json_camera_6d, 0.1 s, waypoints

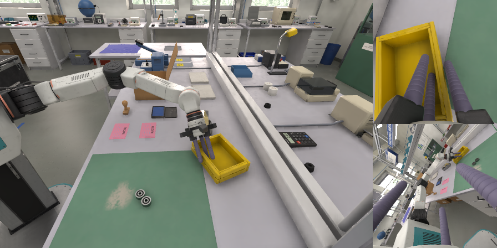R -602 34 359, 82 -26 51, 56 58 -59, 116. L 81 134 736, 28 96 -4, -89 25 -37, 39. Camera 576, 2 -81 -58
{"right": {"position": [-0.602, 0.034, 0.359], "rotation": [0.144, -0.768, -0.623, 0.557, 0.584, -0.591], "gripper": 0.116}, "left": {"position": [0.081, 0.134, 0.736], "rotation": [0.350, -0.137, -0.927, -0.894, 0.246, -0.374], "gripper": 0.039}}

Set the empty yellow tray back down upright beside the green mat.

{"right": {"position": [-0.603, 0.034, 0.359], "rotation": [0.143, -0.769, -0.624, 0.557, 0.583, -0.591], "gripper": 0.116}, "left": {"position": [0.081, 0.134, 0.737], "rotation": [0.348, -0.130, -0.928, -0.895, 0.250, -0.370], "gripper": 0.040}}
